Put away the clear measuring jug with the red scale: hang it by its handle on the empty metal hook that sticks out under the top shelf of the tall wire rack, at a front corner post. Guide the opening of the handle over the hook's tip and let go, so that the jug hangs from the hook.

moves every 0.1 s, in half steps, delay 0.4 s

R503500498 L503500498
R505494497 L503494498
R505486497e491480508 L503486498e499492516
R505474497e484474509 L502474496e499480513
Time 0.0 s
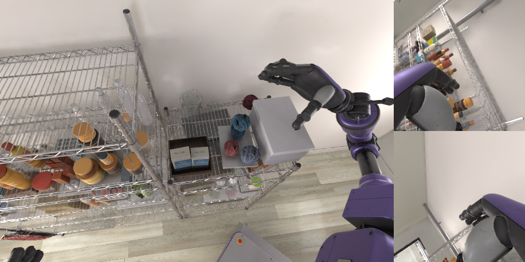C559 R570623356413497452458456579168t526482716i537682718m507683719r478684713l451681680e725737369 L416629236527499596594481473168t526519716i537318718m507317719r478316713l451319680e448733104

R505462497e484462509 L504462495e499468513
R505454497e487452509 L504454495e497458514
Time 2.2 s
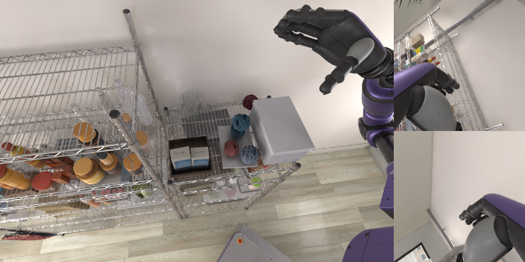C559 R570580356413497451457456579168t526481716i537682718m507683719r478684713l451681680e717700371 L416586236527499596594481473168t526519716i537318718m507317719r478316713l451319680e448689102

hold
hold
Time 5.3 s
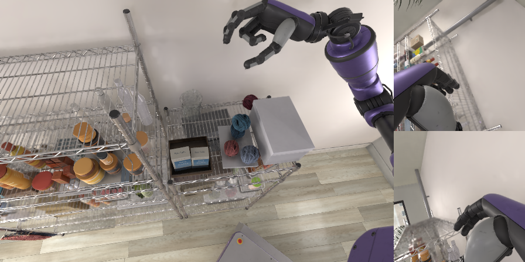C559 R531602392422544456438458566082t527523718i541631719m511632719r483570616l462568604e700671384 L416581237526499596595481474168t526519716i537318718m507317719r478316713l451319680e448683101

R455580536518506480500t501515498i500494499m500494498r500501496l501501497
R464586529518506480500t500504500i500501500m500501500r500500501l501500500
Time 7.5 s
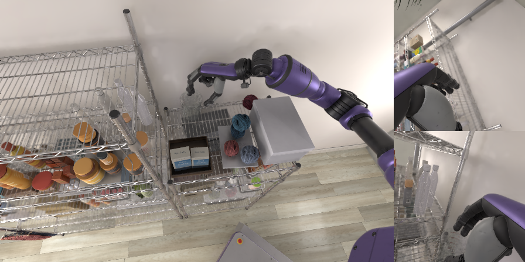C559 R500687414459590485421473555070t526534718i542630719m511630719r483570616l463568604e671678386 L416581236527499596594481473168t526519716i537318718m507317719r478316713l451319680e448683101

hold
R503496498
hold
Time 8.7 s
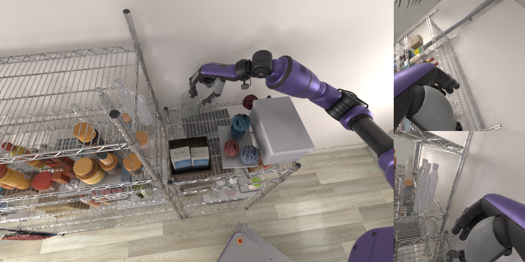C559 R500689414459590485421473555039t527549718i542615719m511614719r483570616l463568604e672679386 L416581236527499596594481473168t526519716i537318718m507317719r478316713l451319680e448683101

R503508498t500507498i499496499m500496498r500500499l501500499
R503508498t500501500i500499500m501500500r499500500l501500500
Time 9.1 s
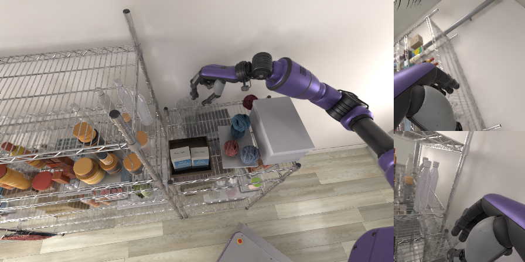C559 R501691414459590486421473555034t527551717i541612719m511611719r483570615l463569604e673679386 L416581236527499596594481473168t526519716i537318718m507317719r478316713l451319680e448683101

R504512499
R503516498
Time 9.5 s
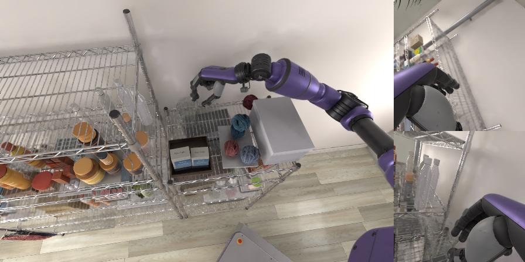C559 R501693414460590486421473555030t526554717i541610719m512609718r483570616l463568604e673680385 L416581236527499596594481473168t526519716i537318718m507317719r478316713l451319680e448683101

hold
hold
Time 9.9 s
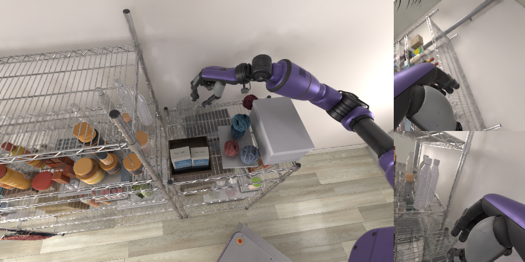C559 R501693414459590486421472555031t526553717i541610719m511610719r483570616l463568604e674680385 L416581236527499596594481473168t526519716i537318718m507317719r478316713l451319680e448683101

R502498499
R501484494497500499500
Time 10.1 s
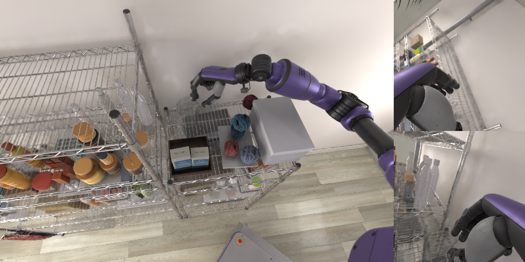C559 R501693414459590486421473555031t526553717i541610719m511610719r483570616l463568604e674680385 L416581236527499596594481473168t526519716i537318718m507317719r478316713l451319680e448683101

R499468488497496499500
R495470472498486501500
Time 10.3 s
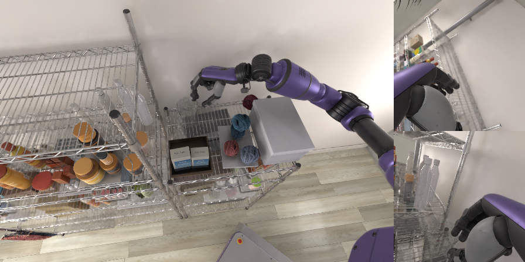C559 R501693414459590486421473555031t526553717i541610719m511611719r483570616l463568604e674680385 L416581236527499596594481473168t526519716i537318718m507317719r478316713l451319680e448683101

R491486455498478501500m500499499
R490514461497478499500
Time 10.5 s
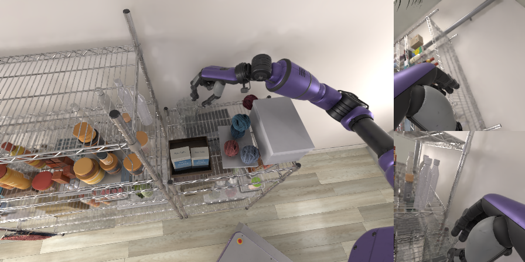C559 R501693414459590486421473555031t526553717i541610719m511611719r483570616l463568604e674680385 L416581237527499596594481473168t526519716i537318718m507317719r478316713l451319680e448683101

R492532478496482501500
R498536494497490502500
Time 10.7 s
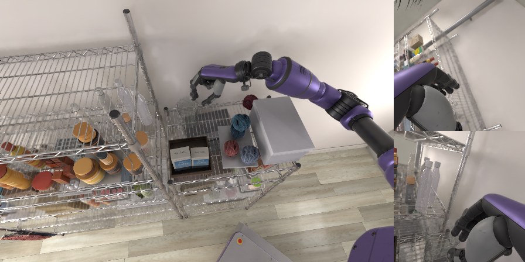C559 R500689412460590484420474553032t526553717i541610719m511611720r483570616l463568604e673679386 L416581237527499596594481473168t526519716i537318718m507317719r478316713l451319680e448683101

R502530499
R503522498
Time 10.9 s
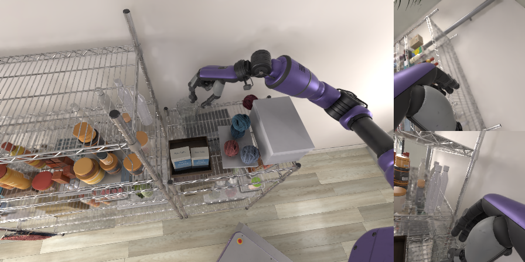C559 R499689406461590480415474546031t526553717i541610719m511610719r483570616l463568604e671678386 L416581236527499596594481473168t526519716i537318718m507317719r478316713l451319680e448683101

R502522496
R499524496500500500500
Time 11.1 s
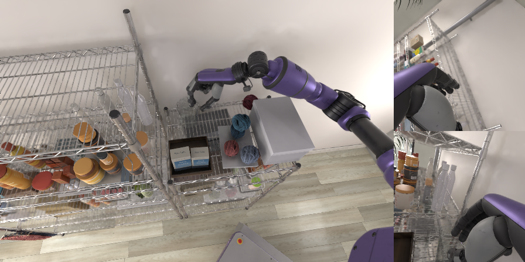C559 R498693405463590477412475541031t526553717i541610719m511610719r483570616l463568604e669679386 L416581236527499596594481474168t526519716i537318718m507317719r478316713l451319680e448683101

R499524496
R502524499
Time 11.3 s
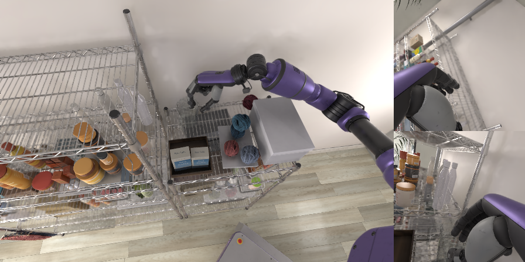C559 R498696405463590476412474541031t526553717i541610719m511610719r483570616l463568604e670681385 L416581237527499596594481473168t526519716i537318718m507317719r478316713l451319680e448683101

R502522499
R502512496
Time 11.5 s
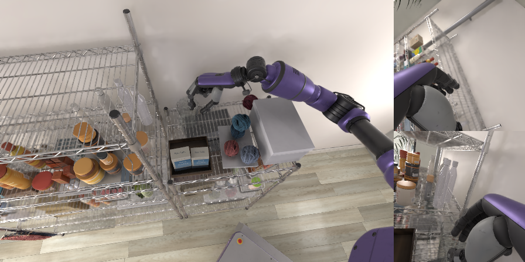C559 R498699404462590476412474541031t526553717i541610719m511610719r483570616l463568604e671682385 L416581236527499596594481473168t526519716i537318718m507317719r478316713l451319680e448683101

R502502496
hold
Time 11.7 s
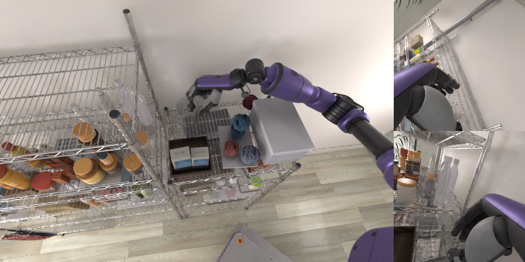C559 R497702404463590476412474540031t526553717i541610719m511610719r483570616l463568604e671683384 L416581237527499596594481473168t526519716i537318718m507317719r478316713l451319680e448683101

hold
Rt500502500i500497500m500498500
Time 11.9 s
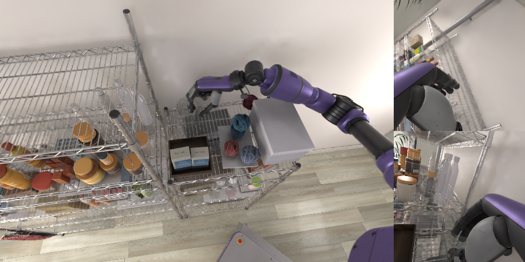C559 R497704404463590476412474540031t526553717i541610719m511610719r483570616l463568604e671684384 L416581237527499596594481473168t526519716i537318718m507317719r478316713l451319680e448683101

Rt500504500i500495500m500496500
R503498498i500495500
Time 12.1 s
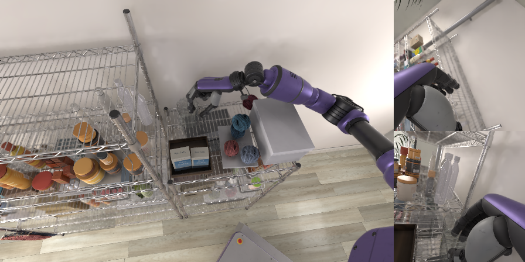C559 R497705404463589476412474541031t526553717i541610719m511610719r483570616l463568604e671685384 L416581236527499596594481473168t526519716i537318718m507317719r478316713l451319680e448683101

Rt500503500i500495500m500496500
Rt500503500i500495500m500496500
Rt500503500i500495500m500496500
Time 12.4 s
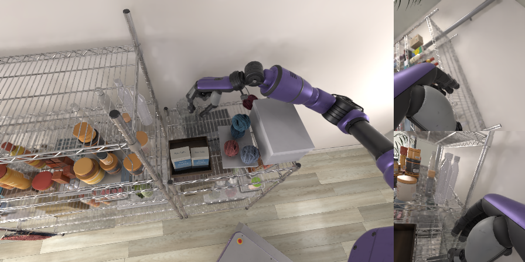C559 R497705404463590476412474541030t526554717i541610719m511610719r483570616l463568604e671685384 L416581237527499596594481473168t526519716i537318718m507317719r478316713l451319680e448683101

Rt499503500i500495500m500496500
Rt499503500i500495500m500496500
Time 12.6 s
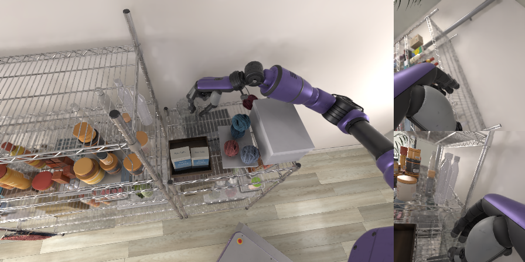C559 R497705404463590476412474541024t527557717i541606719m511607719r483570616l463568604e671685384 L416581237527499596594481473168t526519716i537318718m507317719r478316713l451319680e448683101

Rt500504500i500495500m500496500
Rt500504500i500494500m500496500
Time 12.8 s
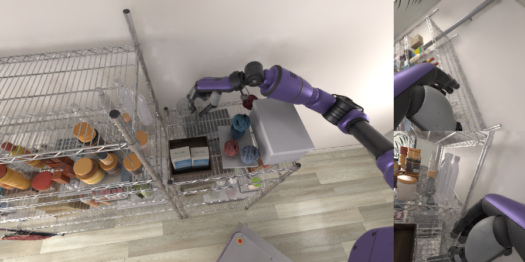C559 R497705404463590476412474541019t527558717i541603719m511604719r483570616l463568604e671685384 L416581236527499596594481473168t526519716i537318718m507317719r478316713l451319680e448683101

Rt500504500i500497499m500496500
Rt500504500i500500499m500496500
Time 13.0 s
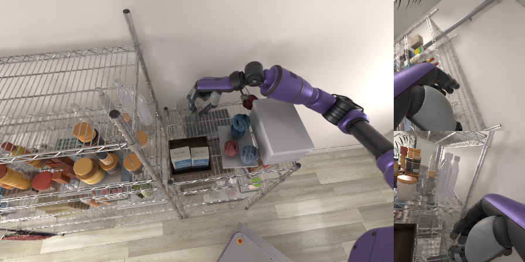C559 R497705404463590476412474541016t527560717i541600720m511602719r483570616l463568604e671685384 L416581237527499596594481473168t526519716i537318718m507317719r478316713l451319680e448683101

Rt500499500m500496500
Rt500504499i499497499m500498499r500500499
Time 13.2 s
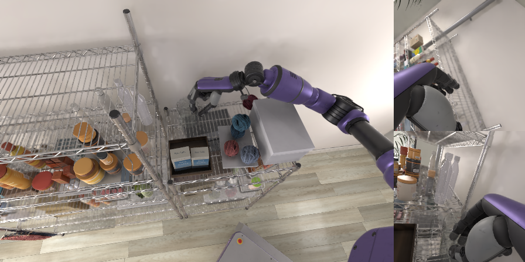C559 R497705404463590476412474541009t526562717i542596720m511599719r483570616l463568604e671685384 L416581236527499596594481473168t526519716i537318718m507317719r478316713l451319680e448683101

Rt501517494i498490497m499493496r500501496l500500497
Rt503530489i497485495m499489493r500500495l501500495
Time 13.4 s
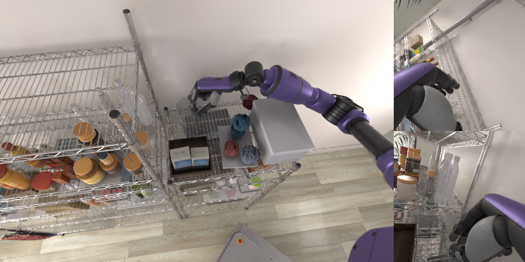C559 R497705404463590476412474541005t526564718i542594720m511596719r483570616l463568604e671685384 L416581237527499596594481473168t526519716i537318718m507317719r478316713l451319680e448683101

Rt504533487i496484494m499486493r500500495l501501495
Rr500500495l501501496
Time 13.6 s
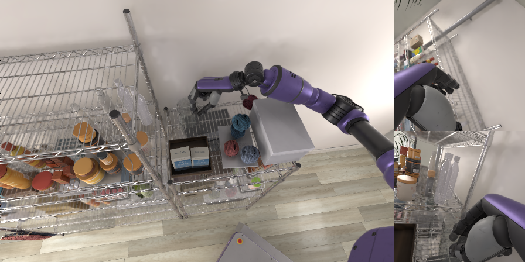C559 R497705404463590476412474541004t526565718i542595719m511595720r483570616l463568604e671685384 L416581237527499596594481473168t526519716i537318718m507317719r478316713l451319680e448683101

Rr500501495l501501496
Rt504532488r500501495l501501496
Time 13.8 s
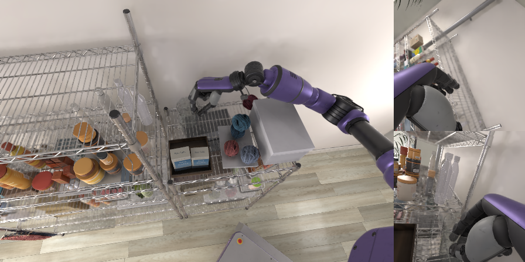C559 R497705404463590476412474541002t526566717i541594719m511594719r483571614l463569603e671685384 L416581236527499596594481473168t526519716i537318718m507317719r478316713l451319680e448683101

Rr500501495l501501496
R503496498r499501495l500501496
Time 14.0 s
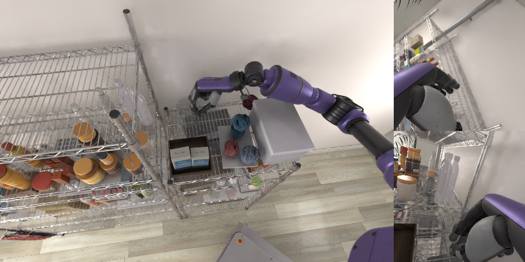C559 R497705404463590476412474541000t526567717i541593719m511594718r483570611l463569600e671685384 L416581237527499596594481473168t526519716i537318718m507317719r478316713l451319680e448683101

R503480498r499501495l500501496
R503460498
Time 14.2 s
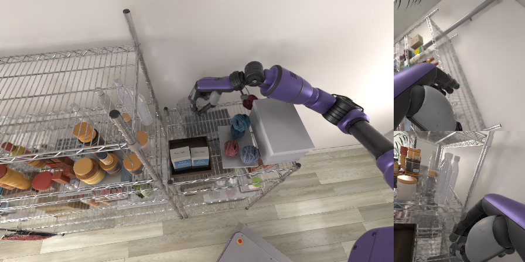C559 R497705404463590476412474541000t526567717i541593719m511593718r483571607l463570597e671685384 L416581236527499596594481473168t526519716i537318718m507317719r478316713l451319680e448683101

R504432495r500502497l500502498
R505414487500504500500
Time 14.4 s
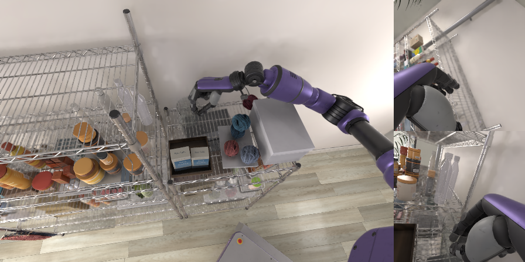C559 R497705404463590476412474541000t526567717i541593719m511593718r483571604l463571594e671685384 L416581237527499596594481473168t526519716i537318718m507317719r478316713l451319680e448683101

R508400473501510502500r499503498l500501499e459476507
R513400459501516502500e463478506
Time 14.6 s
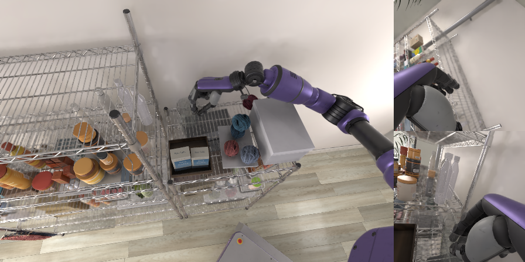C559 R497704404463590476412475541000t526567717i541593719m511593718r483572601l462571591e671684384 L416581237527499596594481473168t526519716i537318718m507317719r478316713l451319680e448683101

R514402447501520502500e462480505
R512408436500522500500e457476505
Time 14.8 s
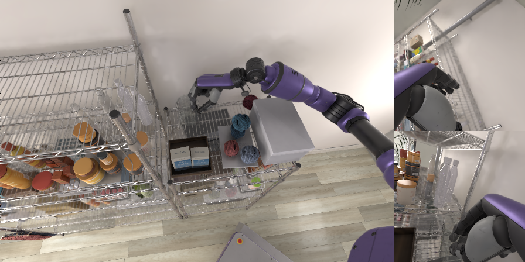C559 R497700404463589476412474541000t526567717i541593719m511594718r483572600l462572590e670682385 L416581237527499596594481473168t526519716i537318718m507317719r478316713l451319680e448683101

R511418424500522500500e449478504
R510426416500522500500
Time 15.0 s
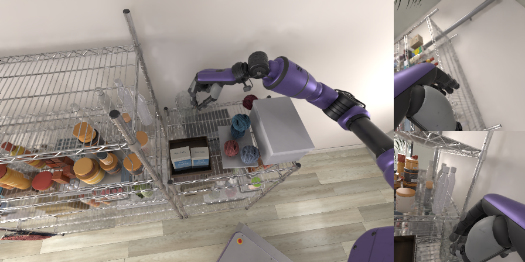C559 R498687402461589477414474544000t526567717i541593719m511594718r483574598l461573589e669678386 L416581237527499596594481473168t526519716i537318718m507317719r478316713l451319680e448683101

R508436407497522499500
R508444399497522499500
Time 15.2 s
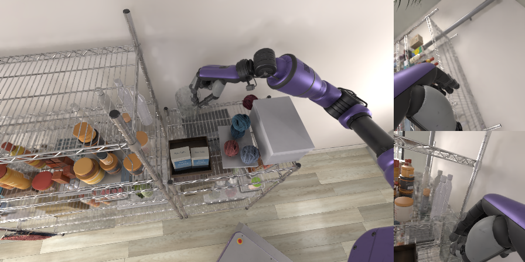C559 R499677397458589481418473551000t526567717i541593719m511594718r482575598l461573589e669676387 L416581237527499596594481473168t526519716i537318718m507317719r478316713l451319680e448683101

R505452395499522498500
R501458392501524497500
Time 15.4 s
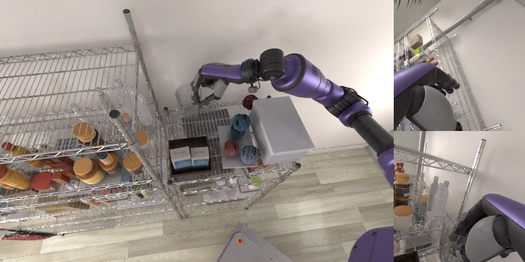C559 R500668389456588485424472559000t526567717i541593719m511593718r482575598l461573589e668673387 L416581237527499596594481473168t526519716i537318718m507317719r478316713l451319680e448683101

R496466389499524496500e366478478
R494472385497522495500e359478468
